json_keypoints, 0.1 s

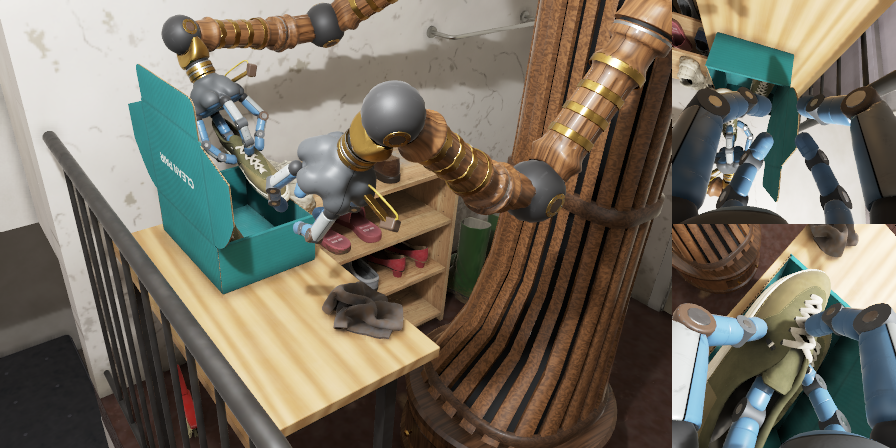R 644 -321 224, -22 53 -82, 97 6 -22, 46, tips 0 -38 175, 42 1 175, -2 28 175, 3 0 172. L 712 75 293, 13 -65 -75, 43 72 -55, 44, tips 0 32 179, 32 0 179, 0 -32 179, -32 0 179. Base. Camera 1120 840 777, -45 -73 -51, -85 52 1
{"right": {"points": [670.0, -384.1, 322.2, 611.5, -322.8, 231.1, 675.6, -318.6, 216.6], "thumb": [0.0, -37.7, 175.1], "index": [42.4, 0.7, 175.1], "middle": [-2.5, 27.8, 174.9], "ring": [2.6, 0.0, 171.7]}, "left": {"points": [696.8, 152.2, 383.9, 725.7, 98.0, 275.9, 698.1, 51.6, 311.0], "thumb": [0.0, 32.3, 178.6], "index": [32.0, 0.0, 178.5], "middle": [0.0, -31.8, 178.8], "ring": [-31.9, 0.2, 178.5]}, "base": [0.0, 0.0, 0.000]}

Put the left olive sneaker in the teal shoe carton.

{"right": {"points": [670.4, -383.9, 323.1, 618.9, -322.1, 230.5, 668.7, -318.8, 219.1], "thumb": [-1.0, -21.7, 167.1], "index": [20.1, 0.6, 164.6], "middle": [2.5, 2.9, 159.0], "ring": [14.7, 0.0, 162.8]}, "left": {"points": [714.4, 124.9, 390.2, 740.8, 66.4, 283.8, 704.5, 24.6, 317.5], "index": [32.3, 0.0, 178.7], "middle": [0.0, -32.1, 178.9], "ring": [-32.2, 0.2, 178.7]}, "base": [0.2, 0.0, 0.000]}
